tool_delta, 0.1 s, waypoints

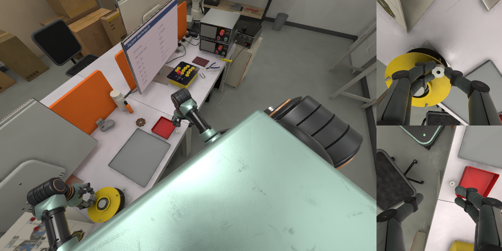R -30 688 397, 0 100 0, -98 0 20, 58, tips 0 -38 145, 12 37 146, -12 37 147. L -472 744 23, 2 100 -3, -29 3 96, 14, tips 0 17 145, 12 -14 146, -12 -15 146. Base. Camera 886, 0 87 49, 100 0 0

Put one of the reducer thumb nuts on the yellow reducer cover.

R500500500500501500501t500500500i500501500m500500500 L499500501502502574487t500493498i500505498m500508497 B500500500
